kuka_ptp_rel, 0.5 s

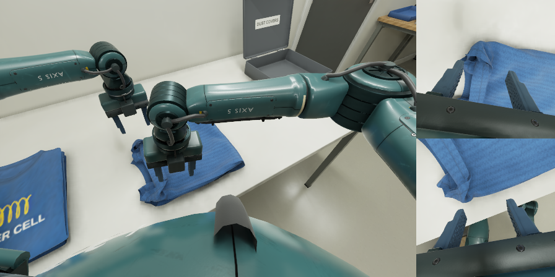R joints 87 -1 -94 98 -94 82 -102, 332 110 929, 0 8 -100, 36 -93 -7, 63. L joints 89 52 -97 97 -94 83 -100, 489 273 924, 4 3 -100, 57 -82 0, 65. Torso joints 398. Base. Head 6 49. Camera 107 8 1323, 66 7 -75, 10 -99 0

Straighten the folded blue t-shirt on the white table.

R: PTP_REL {A1 -0.25, A2 1.43, A3 0.66, A4 0.06, A5 1.20, A6 1.24, A7 17.13}
R: GRIP(109.7)
L: PTP_REL {A1 -0.12, A2 -2.96, A3 0.49, A4 -5.38, A5 0.96, A6 0.55, A7 -2.47}
L: GRIP(110.0)
